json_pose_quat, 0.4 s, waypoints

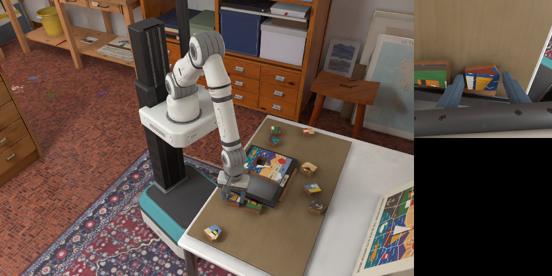R 504 -136 42, 0 0 -100, -85 -52 0, 61. Base. Camera 1089 -761 1078, -58 50 -65, 68 73 -4
{"arm": {"position": [0.504, -0.136, 0.042], "rotation": [0.001, 0.873, -0.487, -0.002], "gripper": 0.061}, "base": [0.000, 0.000, 0.000]}

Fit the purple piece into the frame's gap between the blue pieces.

{"arm": {"position": [0.503, -0.136, 0.042], "rotation": [0.001, 0.872, -0.490, -0.001], "gripper": 0.040}, "base": [0.001, 0.000, 0.000]}
